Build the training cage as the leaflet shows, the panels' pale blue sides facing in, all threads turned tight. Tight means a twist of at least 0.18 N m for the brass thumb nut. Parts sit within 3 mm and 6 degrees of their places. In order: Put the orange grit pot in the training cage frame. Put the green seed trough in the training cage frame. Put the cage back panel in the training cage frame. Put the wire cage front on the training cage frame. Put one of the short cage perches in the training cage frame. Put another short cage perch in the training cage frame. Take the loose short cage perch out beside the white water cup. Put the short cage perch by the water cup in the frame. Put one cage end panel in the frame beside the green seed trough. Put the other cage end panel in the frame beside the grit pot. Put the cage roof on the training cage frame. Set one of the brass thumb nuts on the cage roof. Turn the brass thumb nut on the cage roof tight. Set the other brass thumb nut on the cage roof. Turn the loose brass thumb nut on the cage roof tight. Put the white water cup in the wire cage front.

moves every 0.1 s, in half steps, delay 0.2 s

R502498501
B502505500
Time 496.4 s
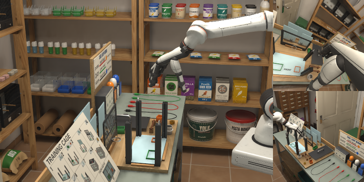C519 R534645699500600500414501551136t521485675i530648677m506649678r482650673l460647646e668570675

B506517500
B511531500
B514540500
B514539500
B510528500
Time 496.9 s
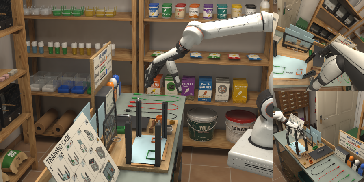C519 R527644693500600499414500551136t521484675i530648677m506649678r482650673l460647646e662570670

hold
hold
hold
hold
hold
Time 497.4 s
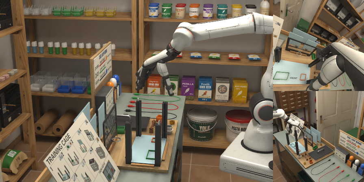C519 R519644687501600500414501551136t521484675i530648677m506649678r482650673l460647646e652570662

hold
hold
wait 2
Ri501500500r500489502l500498501
Ri502500500m502500500r500447494l502472509
Ri503500500m503500500r502413457l508428497
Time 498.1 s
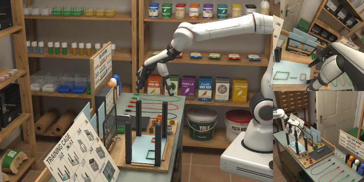C519 R519644687501600500414501551136t521484675i530648677m506649678r482650673l460647646e652570663

Rr504429429l510415458
Rr502470435l506447433
Rr501496468l502485452
Rl500501479
Rr500500497l501501494
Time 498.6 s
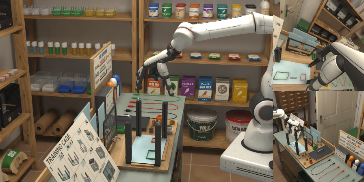C519 R519644687501600500414501552136t521484675i533648677m509649678r485556605l470553607e652570663

R503504514501500498500t500505501i501492501m500494500l501501496
R506512539503498497500t500511501i501486501m500489500
R509526564506498496500t500512501i500487500m500488500
R512540578509498495500t500513500i500489500m500488500l500500499
R513550585509496493500t500512500i500488500m500488500
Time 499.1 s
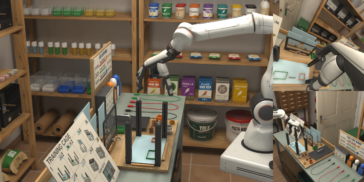C519 R520646690502600501414501551129t522490676i534639678m509643678r486557594l470555585e651570662

R513552585509496493500t500512500i500488500m500488500
R513554585509498493500t500513500i500489500m500488500
R513556585510498496500t500512500i500488500m500488500
R513556585510496496500t500510500i500488500m500488500
R514554583511496494500t500510500i500488500m501488500
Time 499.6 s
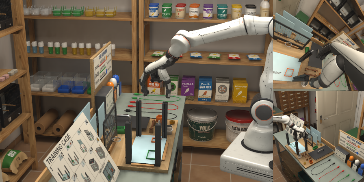C519 R523659713508599508413503548089t522511677i534619678m508623678r486557594l469555585e644569662

R514556583511496494500t500510500i500495500m501488500
R513558581510498496500t500509500i500495500m500495500
R513560581510498496500t500502500m500496500
R512562578512496496500t500503500
R512566574510496496500i500498500r500500499
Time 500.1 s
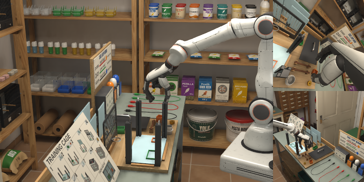C519 R526674736513598516411505546056t522527677i534605678m509604678r486557594l469555585e632569667

R512572567510498496500t500511498i500495499m500495498r500501496l501501497
R509572553510498497500t500502500i500499500m500499500r500500499l501500500
R506564533t500498500i500502500r500500501
R502544516504498500500m500502501
R502518505
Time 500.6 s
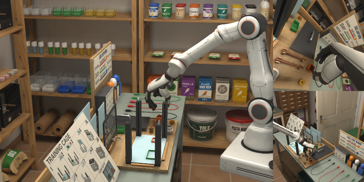C519 R529693755518596523410506544043t522535676i534599678m509600677r486557592l470556583e619572678

hold
hold
hold
hold
hold
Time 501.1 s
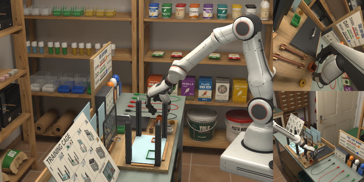C519 R530699757518595525410505543050t521530676i534602678m509602678r486557594l470555585e616573681

R503496499
hold
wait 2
R504512500500502500500
R504526500500504500500t500502500i500498500m500497500
R504530500500504500500t500508500i500492500m500492500
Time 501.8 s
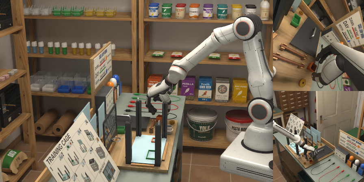C519 R530699757518595525410505543050t521530676i534602678m509602678r486557594l470555585e616573681

R502524501t500503500i500497500m500498500
R497512501t500510498i499496499m500496498r500500498l500500499
R497504501t500500501i500498500m500497500r501500500l501500500
R497498501t500501501i500497501r500500501l500500501
Rt500501501i501497501m500497501r500500501l500500501
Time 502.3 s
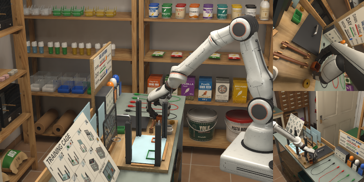C519 R530706757519595525411506545039t522537676i533597678m509597677r486557593l470555584e613574683

Rt500505500i500496500m500497500
Rt501514497i499493498m499493498r500500498l501500498
Rt502527492i498487496m499488495r500500496l501500496
Rt503529490i498486495m499487494r500500496l501501496
R502496501t502522493i499489497m500489496r500500496l501501496
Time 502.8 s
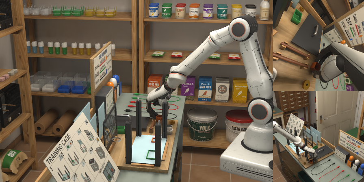C519 R529706758518595525411505545031t521540677i534593678m509592678r486557594l470555584e612575683

R502488501t502519494i499490497m500490496r500500496l501501496
R503472499m500491497r500500496
R501446492t502519495r500501496l500501497
R498422482500498500500r500501496l500501497
R497410464500494500500r500501496l500501497
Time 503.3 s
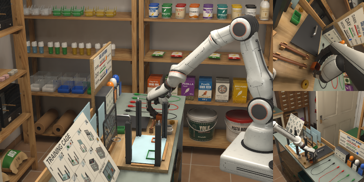C519 R530703758518595525411505545030t522541676i534592678m509592677r486557587l470557578e614574682

R497406449498492499500
R495410436498492499500r499501497l500501498
R495416427498490499500
R493422420498490499500t502518496i499491498r499502498l500501498
R492428417498490499500
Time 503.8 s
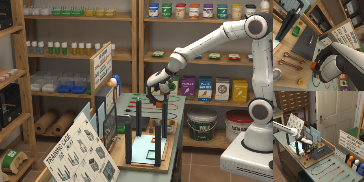C519 R528680747516595526409505541030t521541676i534592678m509592678r486558581l470558574e627570671

R493432415498488499500
R494434413498488499500t501516496i498492498m499492497r500502499
R492434411498488499500t501514496m499493497
R491436408498488499500t501513496i499493498
R490446406498486499500t501512497m500494498
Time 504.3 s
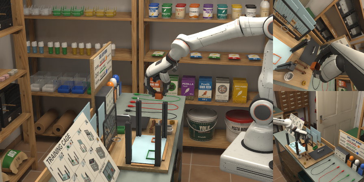C519 R526660725513595528405504531030t522541676i534592678m509592678r486560579l469559572e642569662

R492464402498486499500t501514497
R492504406498488499500t501518495i499492498m500492497
R491544419496490500500
R494580444496492499500t502519495i499491498m500491497
R499600470t502518496
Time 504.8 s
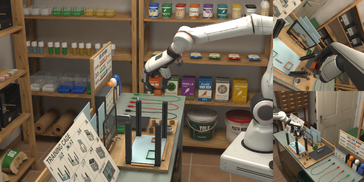C519 R523650700509595531402504519030t521541676i534592678m509592677r486561579l469559572e651570662

R501610487497498501500
R501610496t501517496m499491497
R503610499t501515496i499492498m499492497
R502610501t501513497i499493498m499493498
R502592501t501512497
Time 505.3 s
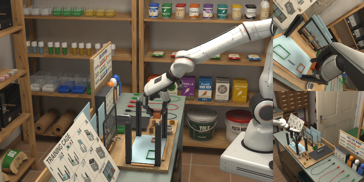C519 R522675691509595530401505515030t521541677i534592678m509592678r486561579l469559572e644569664

R503574499t501511497i499494498m500494498
R503546499
R503522499t501511498i499495499
R502506501t501513497i499494499m500493498
Rt501515496i499493498m499493497
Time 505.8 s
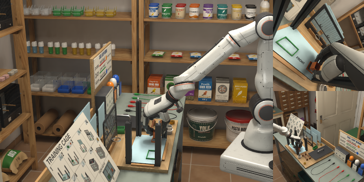C519 R522698691509595530401505515030t521540676i534592678m509592678r486561579l469559572e631569665

hold
Rt501513497
R502500501t501514497
R501502503502500501500t501515496i499492498m500492497
R501506503504500501500
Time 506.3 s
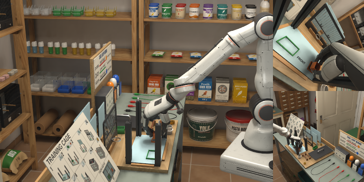C519 R522699691508595530401504515030t521540676i534592678m509591678r486561579l469559572e630569665

R500510500
R500512500
R502512501
R504512501
R502508501t502516496
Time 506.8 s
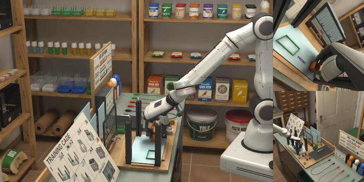C519 R522701691508595531401503515030t521540676i534592678m509591677r486561579l469559572e628569665

R502502501
hold
hold
hold
hold
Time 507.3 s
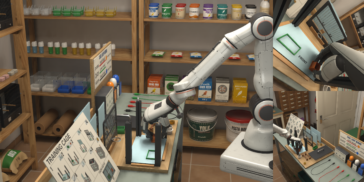C519 R522703691508595531401503515030t521540676i534592678m509591677r486561579l469559572e627570665

hold
R501500503
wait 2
R502498501t501512497i499494499m500494498
Rt500504499i500498499m500498499
Rt500499500i500501500m500501500
Rt500499500i500501500m500501500
Rt500498500i500502500m500502500
